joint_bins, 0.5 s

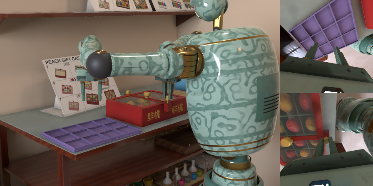R joints 109 9 -94 117 -118 102 -25, 357 19 118, 0 0 -100, -98 -18 0, 17. L joints 111 77 -91 114 134 -117 32, 444 390 157, 0 -1 -100, -70 -72 1, 54. Torso joints 225. Base. Camera -762 1310 523, 69 -69 -22, -70 -71 0

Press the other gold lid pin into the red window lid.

121 127 121 127 121 122 131 0 128 128 128 127 128 128 128 126 128 128 128 128
